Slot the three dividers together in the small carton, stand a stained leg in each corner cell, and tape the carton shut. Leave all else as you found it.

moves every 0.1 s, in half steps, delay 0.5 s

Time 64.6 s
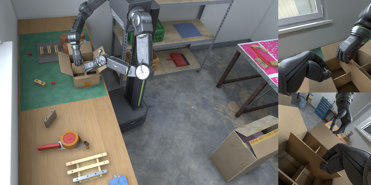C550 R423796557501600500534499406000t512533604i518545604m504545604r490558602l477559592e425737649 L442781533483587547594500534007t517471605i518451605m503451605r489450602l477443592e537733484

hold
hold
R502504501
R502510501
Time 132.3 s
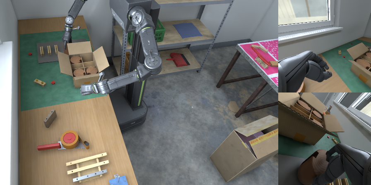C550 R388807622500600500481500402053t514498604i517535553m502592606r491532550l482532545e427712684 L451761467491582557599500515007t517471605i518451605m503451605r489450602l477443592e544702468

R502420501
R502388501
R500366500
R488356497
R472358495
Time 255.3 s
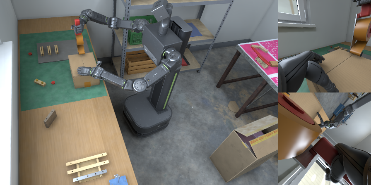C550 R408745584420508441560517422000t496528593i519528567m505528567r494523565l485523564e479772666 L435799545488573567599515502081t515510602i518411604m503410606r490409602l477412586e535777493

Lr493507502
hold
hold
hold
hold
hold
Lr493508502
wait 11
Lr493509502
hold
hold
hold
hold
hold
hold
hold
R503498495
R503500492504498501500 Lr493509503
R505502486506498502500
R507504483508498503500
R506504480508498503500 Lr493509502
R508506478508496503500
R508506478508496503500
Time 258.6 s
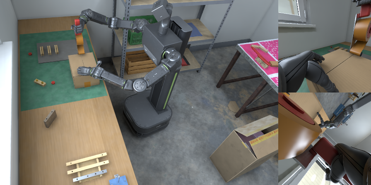C550 R408745584420508440560517422000t496528593i519528567m505528567r494523565l485523564e479772666 L435799545488573567599515502081t515510602i518411604m503410606r489410602l477412586e535777493

R506506480508496503500
R507506483508498503500 Lt497497501
R505506486506498502500 Lt499497501
R502506489 L501510498t496497501r494509501
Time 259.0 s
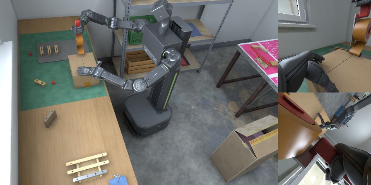C550 R409746581421508440561521423000t496528593i519528567m505528567r494523565l485523564e478772665 L435799545488573567599515502081t515510602i518411604m503410606r490410603l477412586e535777493

Lt496497500
hold
Lt499498500
Lt496497501
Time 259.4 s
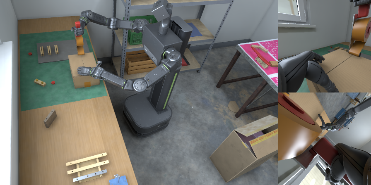C550 R410746579422510439562525425000t496528593i519528567m505528567r494523565l485523564e477771663 L435799545488573567599515502081t515509603i518411604m503410606r489410603l477412586e535777494

Lt495497501r494508502
hold
Lt496497500r494507502
R502506494502500501500 Lt500498500
R503506488503500502500 Lt496497500
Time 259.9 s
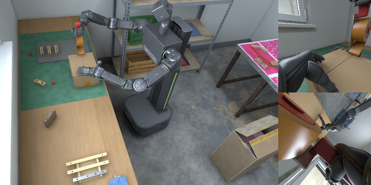C550 R410746578422510439562525425000t496528593i519528567m505528567r494523565l485522564e477771663 L435799545487573567599515502081t515509602i518411604m503410606r489411602l477412586e535777494

R509508477505500503500
R512510465508500503500 L501508498
R518512449511500505500 L503502492
R523514435515500506500 L507492483t497498500r494507503
R527514422517500507500 L510472464500500493500t496498500
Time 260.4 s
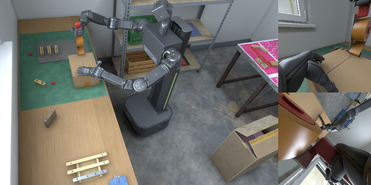C550 R410746578422510439562526426000t496528593i519528567m505528567r494523565l485522564e477771663 L435799545488573567599515502081t515509603i518411604m503410606r489410602l477412586e535777494

R533516413519500508500t499495503 L518452442t499500501r495506502
R535516410519500508500t499494503 L528438417t503503501
R538518410517498507500t500495503 L537430400501500496500t502504501r501496499e535464442
R537518411517500507500t501500501 L544434382t499503500r503494498
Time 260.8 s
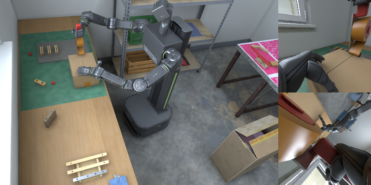C550 R412747573421512439561531427000t496527593i519528567m505528567r493523565l485523564e475770660 L435799545488573567599515502081t514508603i518411604m503410606r489411602l477412586e535777493

R535520410515500506500t502505499 L548440373t499502500
R535520410515500506500t501506498 L552446368500500500500l501500500
R535522410515500506500 L555450368499498502500r502499499
R535522410514500507500 L564452372496496502500
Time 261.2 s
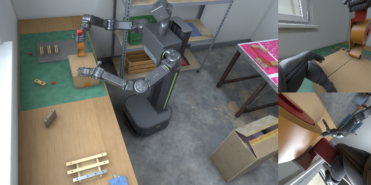C550 R416749560421516441559542432000t494521595i519528567m505528567r493523565l485523564e471769651 L438792535490573567599512502081t513508604i518411604m503410606r485416604l475413586e538773486

R535522410514500507500 L572454377495494504500e572478445
R537522411513500506500 L585456384491490506500
R537522411514500505500 L598460393487486508500
R537520411514500505500 L610464403483480510500
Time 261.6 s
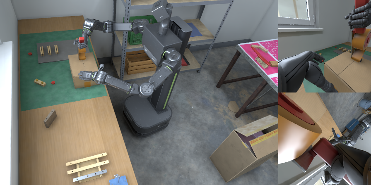C550 R422753545420520443558553438000t495523594i519528567m505528567r493523565l485523564e467767640 L446782513490573567599511503081t512510603i518411604m503410606r488411602l476412586e546769477

R536520413514500505500 L619468415480476511500
R536522413511500505500 L629472426478474514500
R534520414511500505500 L635474435475470515500
R534522414509500504500 L639476443474470516500
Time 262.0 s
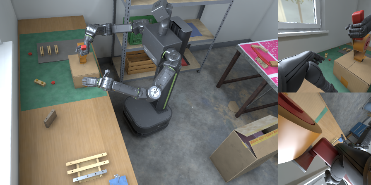C550 R426756533419522445555561443000t495524594i519528567m505528567r493523565l485523564e466766628 L456776496485575564599514507081t512510603i518411604m503410606r489410602l477412586e560766468

R533520416509500504500 L641478446474468516500
R533520416509500504500 L642478449474470516500
R531520419509500504500e521476427 L638480451474470516500
R528518427508500503500e519468440 L624480457475472515500
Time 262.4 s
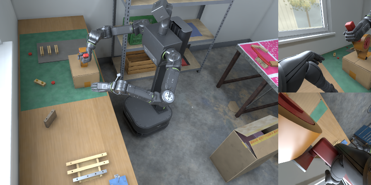C550 R431759518419525447554568449000t495524594i519528567m505528567r493523565l485523564e466763614 L474771481472580553596522518081t512510603i518411604m503410606r489410602l477412586e584763460

R525516439505500503500e517470446 L609484465479476512500
R521514449505500503500 L582488476484482509500
R517514454505500503500 L557492484488488506500
R515516457508498503500 L533494491
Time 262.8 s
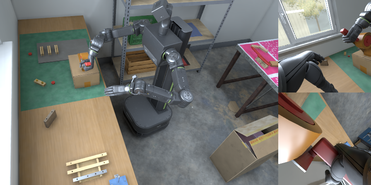C550 R436762505418527449552573455000t495524594i519528567m505528567r493523565l485523564e469760601 L496768471456583535589534531081t512510603i518411604m503410606r489410602l477412586e612753461

R516520460512498503500
R516524462514500505500
R515526464517500507500t498499502e533484452
R516526470519500508500t498499501e532474454
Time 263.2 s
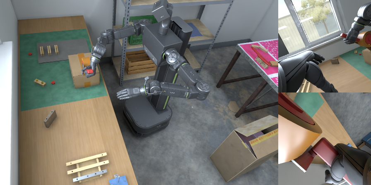C550 R440765495417528451550577460000t495524594i519528567m505528567r493523565l485523564e472755592 L512765464447583519582544538081t512510603i518411604m503410606r489410602l477412586e630740468

R515528474519500508500t499502499e531468455
R512530479517500507500i501501496e529470462
R509532484517500504500e528476466
R507528490515500503500t501503499e521480473
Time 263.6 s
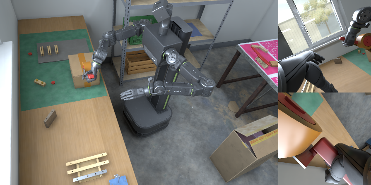C550 R442770487417529453548581466000t495524595i519529567m505528567r494523565l485522564e477753584 L514765463446582516581545538081t512510603i518411604m503410606r489410602l477412586e632738470

R506522495t502503499e517486478
hold
hold
R502498504504500501500
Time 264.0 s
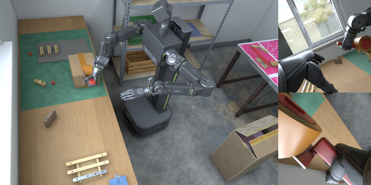C550 R444774483416530455544585472000t494525594i519529567m505528567r494523565l485522564e480749579 L515765463446582516581545538081t512510603i518411604m503410606r489410602l477412586e632738470

hold
hold
hold
R501498506504500501500
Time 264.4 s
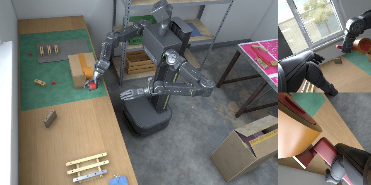C550 R444778481415531456544587476000t496527593i519529567m505528567r494523565l485522564e482748577 L514765463446582516581545538081t512510603i518411604m503410606r489410602l477412586e632739470

hold
L500498507
L499500509
R504496505
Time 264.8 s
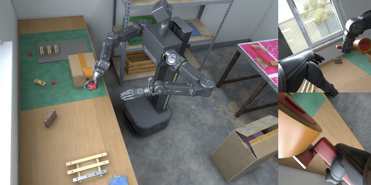C550 R444778481415531457543587477000t496528593i519529567m505528567r494523565l485522564e482748576 L514765463446582516581545538081t512510603i518411604m503410606r489410602l477412586e632739470

hold
hold
hold
hold
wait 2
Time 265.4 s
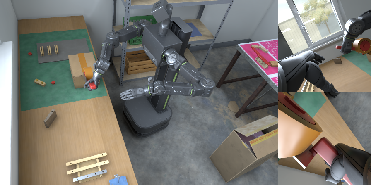C550 R444778481415531457543587477000t496528593i519529567m505528567r494523565l485522564e482748576 L514765463446582516581545538081t512510603i518411604m503410606r489410602l477412586e632739470

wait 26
R499498509
R495500514504500501500e495494507
R493504517506500502500e493492507
R492504519511498502500e497490505
R495502518517498504500e503486495 Le497506498
R497500515523500506500e513488485
R498498513526500508500e523486474 Le498508499
R498498513530500509500e532488468
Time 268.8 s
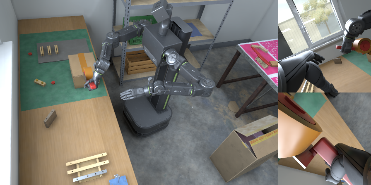C550 R443778482415530457543588477000t496528593i519529567m505528567r494523565l485522564e481747577 L514765463446582516581545538081t512510603i518411604m503410606r489410602l477412586e632739470

R500498514530500509500e529490469 Le497510501
R500498514528500509500e528490470 L499496504
R500500514522500508500 Le497510498
R498496513518500505500e520494482
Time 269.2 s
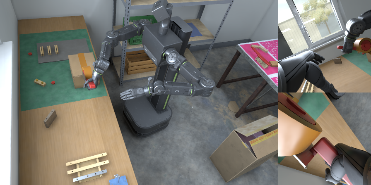C550 R443779484415531458541590483000t496528593i519529568m505528567r494523565l485522564e482745576 L514765463446582516581545538081t512510603i518411604m503410606r489410602l477412586e632738470

Re517496485 Le498512499
R499496512
hold
hold
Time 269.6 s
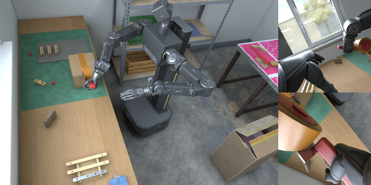C550 R442779485413532462537593494000t497527593i519530568m505528567r494522565l486521564e485744573 L514765463446582516581545538081t512510603i518411604m503410606r489410602l477412586e632738469

hold
hold
hold
hold
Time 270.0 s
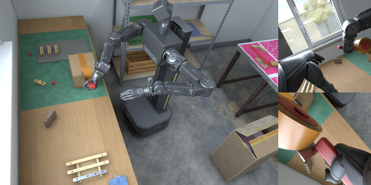C550 R442780485412533464536593496000t497527594i519531569m505528568r494522565l486521564e487744572 L514765463446582516581545538081t512510603i518411604m503410606r489410602l477412586e631739469

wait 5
R500502510
R500508510
R500518510
R500526510
R500532510506496502500
R500534510
R499528512
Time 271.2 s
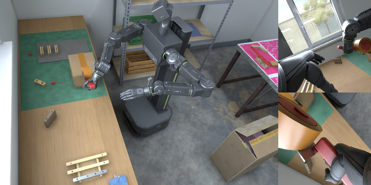C550 R442780485412533464536593497000t497527594i519530569m505528568r494522565l486521564e487744572 L514765463446582516581545538081t512510603i518411604m503410606r489410602l477412586e632739469

R500522510
R500512510
hold
hold
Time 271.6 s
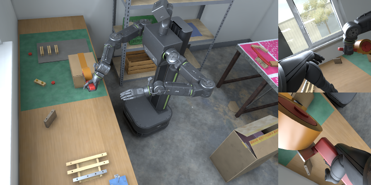C550 R442785485413533464536593497000t497527593i519530569m505528568r494522565l486521564e487747572 L514765463446582516581545538081t512510603i518411604m503410606r489410602l477412586e631739469

hold
hold
hold
hold
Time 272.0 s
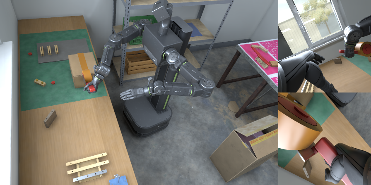C550 R442788485413533464536593496000t497527593i519530569m505528568r494522565l486521564e487748572 L514765463446582517581545538081t512510603i518411604m503410606r489410602l477412586e631739469

R500498510506498502500
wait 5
R499494512504496501500
R499490516503496499500
R497480522497498498500
R494470527491498496500
R491460535485498494500
R488452543480496491500e446484567
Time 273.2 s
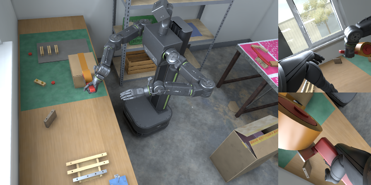C550 R442788485412532464536593496000t497527593i519530569m505528568r494522565l486521564e486748572 L514765463446582517581545538081t512510603i518411604m503410606r489410602l477412586e631739469

R485444550475496490500e442486581
R483440556471498490500e446486589
R482442558471498490500e452496591
R483448556472498491500e461498582
